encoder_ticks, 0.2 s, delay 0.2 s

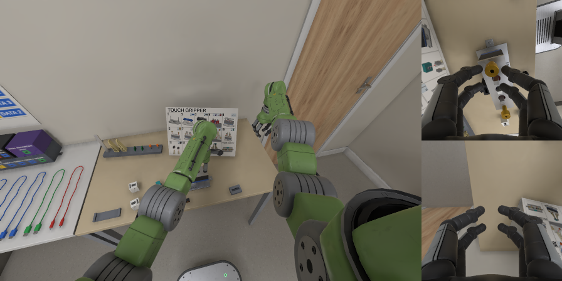R joints 21 58 27 6 145 109 33, 663 -422 200, 1 -1 -100, -1 100 -1, 22, tips 18 -19 146, 18 19 147, -18 19 146, -18 -19 146. L joints -31 24 49 23 36 -120 56, 559 -68 135, 2 8 -100, -96 27 0, 32, tips 18 24 147, 18 -24 147, -18 -23 147, -18 23 147. Torso joints 822. Base. Camera 113 -19 817, 66 -14 -74, -21 -98 0
2286,2704,2357,2114,3693,3292,2429,22,18,-19,146,18,19,147,-18,19,146,-18,-19,146,1692,2326,2601,2311,2458,681,2684,32,18,24,147,18,-24,147,-18,-23,147,-18,23,147,822,0,0,2048

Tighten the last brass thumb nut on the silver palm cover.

2286,2705,2363,2106,3693,3292,2429,22,18,-19,147,18,19,147,-18,19,146,-18,-19,146,1695,2342,2654,2204,2492,681,3274,31,18,24,147,18,-24,147,-18,-23,147,-18,23,146,819,0,0,2048
